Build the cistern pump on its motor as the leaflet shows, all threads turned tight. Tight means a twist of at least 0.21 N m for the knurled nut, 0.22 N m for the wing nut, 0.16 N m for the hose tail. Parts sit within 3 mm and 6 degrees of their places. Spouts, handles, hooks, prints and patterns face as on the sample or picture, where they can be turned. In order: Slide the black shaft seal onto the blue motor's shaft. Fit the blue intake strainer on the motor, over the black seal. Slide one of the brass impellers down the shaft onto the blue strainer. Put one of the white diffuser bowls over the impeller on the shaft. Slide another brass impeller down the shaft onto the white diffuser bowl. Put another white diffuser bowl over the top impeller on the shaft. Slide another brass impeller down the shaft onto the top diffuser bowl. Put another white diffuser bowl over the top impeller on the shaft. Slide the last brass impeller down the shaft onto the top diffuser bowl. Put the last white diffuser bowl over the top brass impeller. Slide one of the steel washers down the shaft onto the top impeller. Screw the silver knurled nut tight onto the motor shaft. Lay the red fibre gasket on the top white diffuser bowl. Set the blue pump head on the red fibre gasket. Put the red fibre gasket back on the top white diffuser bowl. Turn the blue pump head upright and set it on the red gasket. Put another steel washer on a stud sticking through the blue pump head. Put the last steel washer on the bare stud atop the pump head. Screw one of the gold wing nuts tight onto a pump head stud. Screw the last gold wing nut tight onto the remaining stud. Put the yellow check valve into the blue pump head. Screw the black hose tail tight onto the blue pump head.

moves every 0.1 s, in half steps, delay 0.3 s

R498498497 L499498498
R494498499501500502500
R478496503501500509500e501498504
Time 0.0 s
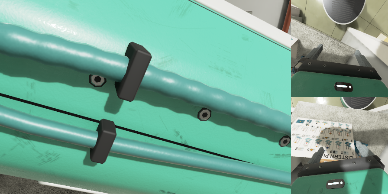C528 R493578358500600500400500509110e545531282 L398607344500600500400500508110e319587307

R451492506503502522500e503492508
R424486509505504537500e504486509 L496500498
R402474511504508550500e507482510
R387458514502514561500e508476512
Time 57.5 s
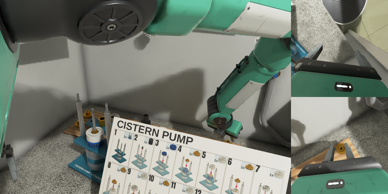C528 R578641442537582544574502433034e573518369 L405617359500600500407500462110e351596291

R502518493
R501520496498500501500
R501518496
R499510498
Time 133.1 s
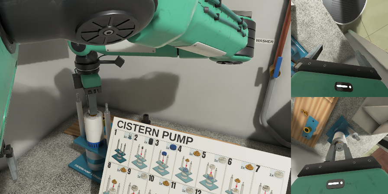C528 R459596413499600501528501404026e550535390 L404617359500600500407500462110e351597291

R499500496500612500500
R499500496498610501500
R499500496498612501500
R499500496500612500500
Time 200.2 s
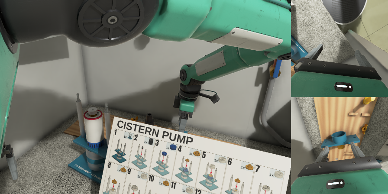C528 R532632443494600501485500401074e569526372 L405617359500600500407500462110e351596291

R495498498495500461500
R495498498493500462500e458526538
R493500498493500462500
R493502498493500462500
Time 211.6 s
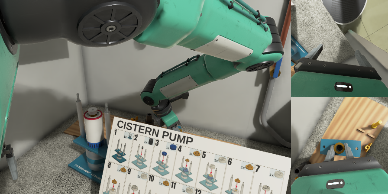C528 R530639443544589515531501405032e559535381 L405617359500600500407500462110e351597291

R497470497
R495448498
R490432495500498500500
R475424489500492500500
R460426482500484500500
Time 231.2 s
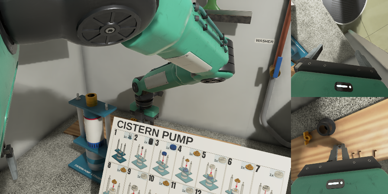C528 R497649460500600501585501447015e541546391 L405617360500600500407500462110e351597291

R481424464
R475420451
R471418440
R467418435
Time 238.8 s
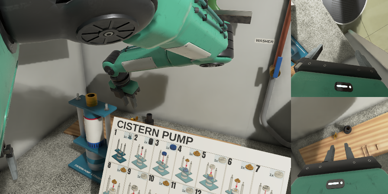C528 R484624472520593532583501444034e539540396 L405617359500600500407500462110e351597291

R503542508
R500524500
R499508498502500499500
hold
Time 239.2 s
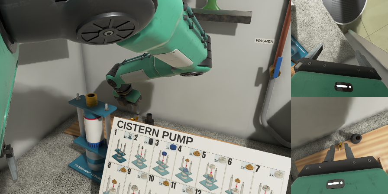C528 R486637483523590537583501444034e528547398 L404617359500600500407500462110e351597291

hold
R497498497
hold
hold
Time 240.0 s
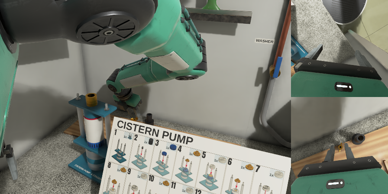C528 R486641483524590538583502444034e526549398 L405617359500600500407500462110e351597291

R499522496
R499512498e485502505
hold
hold
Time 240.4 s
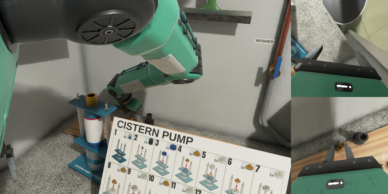C528 R486646483524590538583502444034e524551397 L405617359500600500407500462110e351597291

hold
R499498498500500500466
hold
hold
R499496496
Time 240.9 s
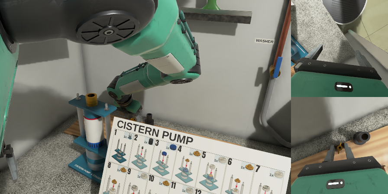C528 R486648483524590538583502444034e522551398 L405617359500600500407500462110e351597291

R499490496
R499478498
R499458498
R498440494
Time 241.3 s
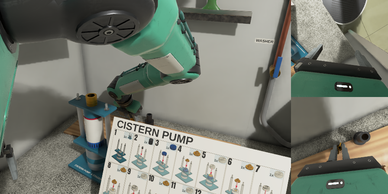C528 R486648483524590538583502444015e522551398 L405617359500600500407500462110e351597291

R495428480
R492426465500498500500
R488426447500496500500
R486426433500494500500
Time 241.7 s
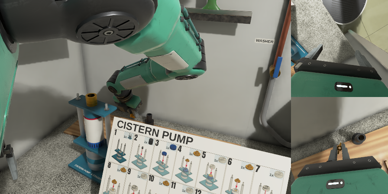C528 R486640483524590538583502444015e527548398 L405617359500600500407500462110e351597291

R484426423500494500500
R483426419500494500500
R483426419497494499500
R483428419497494499500
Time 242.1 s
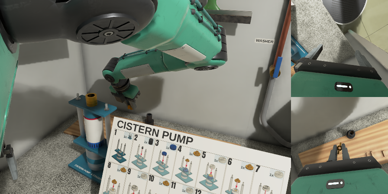C528 R484625473522589539585502447015e538540396 L405617359500600500407500462110e351597291

R482430417500494500500
R482432415500494500500
R483434413498494501500
R482436411498494501500e522474490
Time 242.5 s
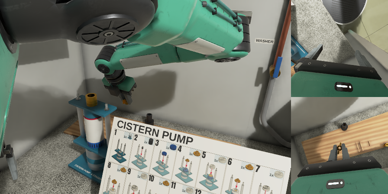C528 R481610455521590539587501451015e548534392 L405617359500600500407500462110e351597291

R482438409499494498500e515478495
R479442408499494498500
R479444408498494501500
R480446405498494501500
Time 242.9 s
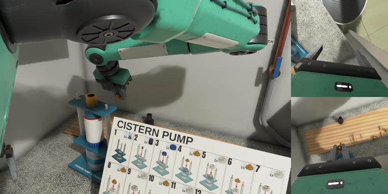C528 R478595435518590540589502455015e556527388 L405617359500600500407500462110e351597291

R483450413499494498500
R483458425499494498500
R488474445
R492496465498498501500
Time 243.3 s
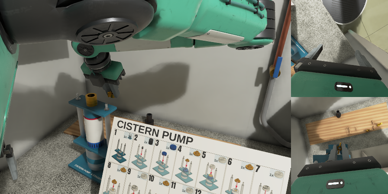C528 R475584418517590541591502459015e557525387 L404617359500600500407500462110e351597291

R495510480
R497516491
R498512494
hold
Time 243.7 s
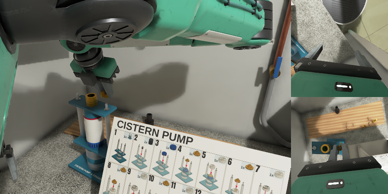C528 R472579406516590541592501462015e556526388 L404617359500600500407500462110e351597291

hold
hold
R497502499
R497506499
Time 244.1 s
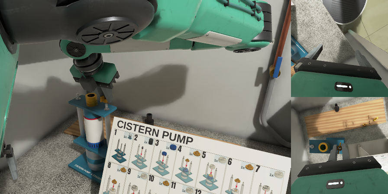C528 R472582405516590540592501462015e556527388 L405617359500600500407500462110e351597291

R497508499502498499500
R499508496
R499508496
R499506496
R499504496
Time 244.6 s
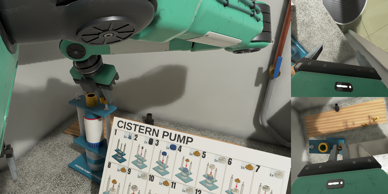C528 R472583405516590541593501462015e556528388 L405617359500600500407500462110e351597291

hold
hold
hold
R499502496
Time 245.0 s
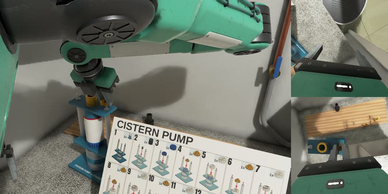C528 R472585405515590541593501463015e556528387 L405617359500600500407500462110e351597291

R499508496
R499510496
R499508496
R499504496
hold
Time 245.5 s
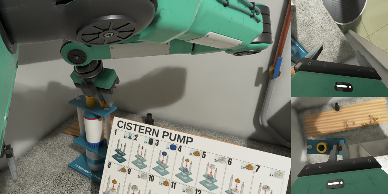C528 R472586405515590541593501463015e556529387 L405617359500600500407500462110e351597291

hold
R498498494498500501530
hold
R499498498
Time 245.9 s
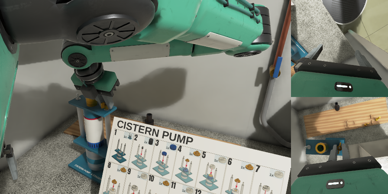C528 R472587406515590542593501463015e556529387 L405617359500600500407500462110e351597291

hold
R497498499496498501500
R497496497489494504500
R497496497479490507500
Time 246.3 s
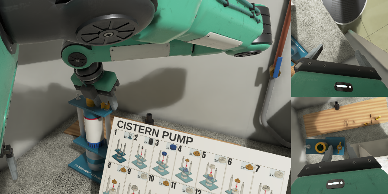C528 R472587405515590541593501463045e556529387 L404617359500600500407500462110e351597291

R499494496472486510500
R499492496468484511500
R498494494466484512500
R498492494467486509500
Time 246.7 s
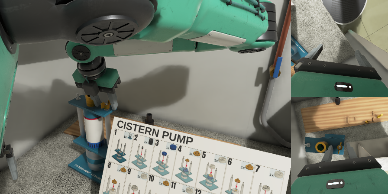C528 R472587405510594531595501468045e558527386 L404617359500600500407500462110e351597291

R498490494469486508500
R502490495477488506500
R513492494
R516494499
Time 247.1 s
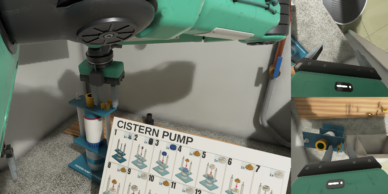C528 R472586404500600505598501480045e562521383 L405617359500600500407500462110e351597291

R514496510
R515498518
R520500523
R528498514
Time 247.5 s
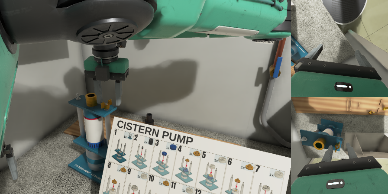C528 R474585405499600501598501482045e564520382 L405617359500600500407500462110e351597291

R533498497
R529498480
R522498465
R509498457
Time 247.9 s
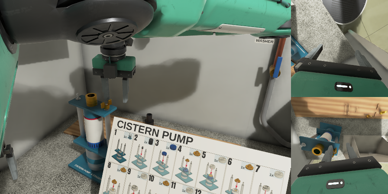C528 R479585409499600501598501482045e566518379 L404617360500600500407500462110e351597291

R495498453
R479498458
R468498469
R464498487
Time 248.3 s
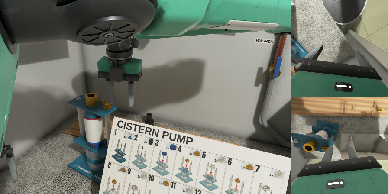C528 R483585402499600501598501482045e571514374 L405617359500600500407500462110e351597291

R465500503e472516531
R470498519e472508531
R479498532e480510522
R494498538e489508510
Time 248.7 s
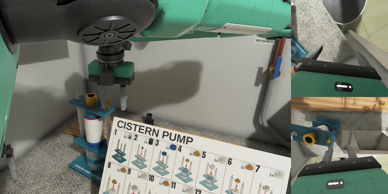C528 R477585398499600501598501482045e568517377 L405617359500600500407500462110e351597291

R509498539e502498499
R522498535e508488493
R531498521
R532498502
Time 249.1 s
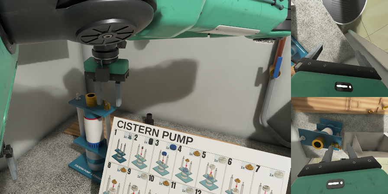C528 R475585406499600500598501482046e564519381 L404617359500600500407500462110e351597291

R531496485
R526498470
R513498458
R499498454
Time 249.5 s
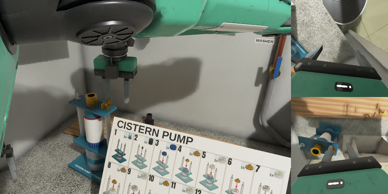C528 R480585408499600501598501482046e567516379 L404617359500600500407500462110e351597291

R483498455
R471498465
R464498483
R464498500
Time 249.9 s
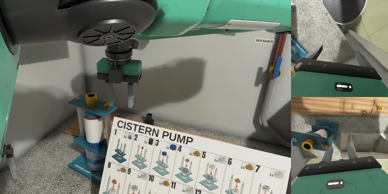C528 R482585401499600501598501482045e571514374 L405617359500600500407500462110e351597291

R467498515
R476498529
R490498539
R505498540
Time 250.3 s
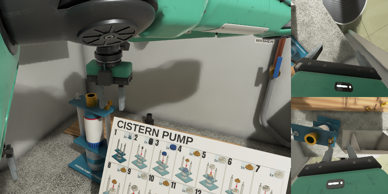C528 R476585398499600501598501482045e567518378 L405617359500600500407500462110e351597291

R519498538
R523498524
R513498508
hold
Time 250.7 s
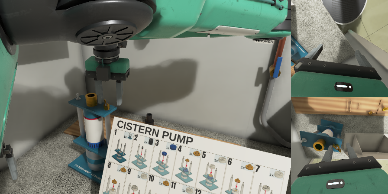C528 R475585406499600500598501482046e564519382 L404617359500600500407500462110e351597291

hold
hold
R513498495
R526498491
R531498479
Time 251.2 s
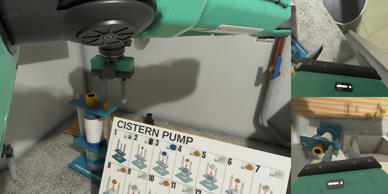C528 R477585409499600501598501482045e566518380 L404617359500600500407500462110e351597291

R524498466
R510498456
R495498455
R479498458
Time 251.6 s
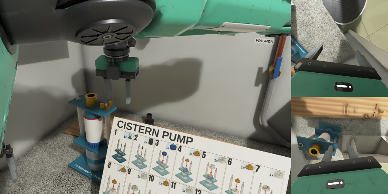C528 R482585406499600501598501482046e570515375 L404617359500600500407500462110e351597291

R468498469
R464498487
R465498503
R470498519
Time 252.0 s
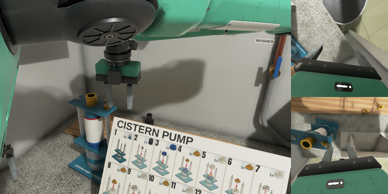C528 R481585399499600501598501482045e570515375 L405617359500600500407500462110e351597291

R479498532
R495498540
R508498542
R522498533
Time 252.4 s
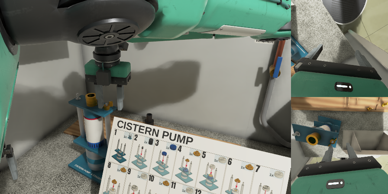C528 R475585399499600501598501482045e566519380 L405617359500600500407500462110e351597291

R532498519
R534498501
R532498487
R524498477
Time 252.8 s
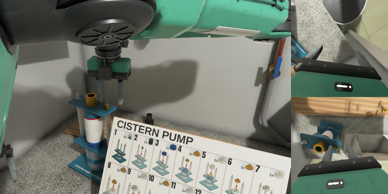C528 R476585408499600500598501482046e565519381 L404617359500600500407500462110e351597291

R512496475
R504490482
R497482491
R485484494
